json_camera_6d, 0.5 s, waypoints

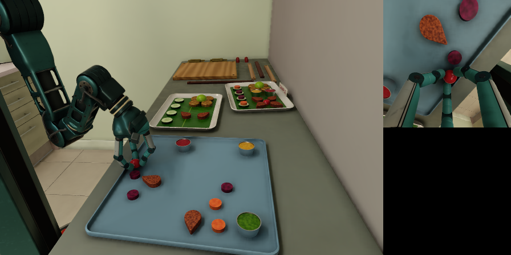R -153 94 716, 6 89 46, -98 -2 18, 24, tips 0 -14 152, 20 12 152, -20 12 152. Base. Camera 427, -6 -89 -46
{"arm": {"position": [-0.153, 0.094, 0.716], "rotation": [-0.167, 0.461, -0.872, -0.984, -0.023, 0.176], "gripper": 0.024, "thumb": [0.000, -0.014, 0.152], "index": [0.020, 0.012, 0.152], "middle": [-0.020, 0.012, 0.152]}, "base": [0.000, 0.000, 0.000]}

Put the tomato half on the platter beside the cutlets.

{"arm": {"position": [-0.118, 0.025, 0.757], "rotation": [0.191, 0.437, -0.879, -0.979, 0.144, -0.141], "gripper": 0.009, "thumb": [0.000, -0.011, 0.151], "index": [0.016, 0.009, 0.150], "middle": [-0.016, 0.009, 0.150]}, "base": [0.000, 0.000, 0.000]}
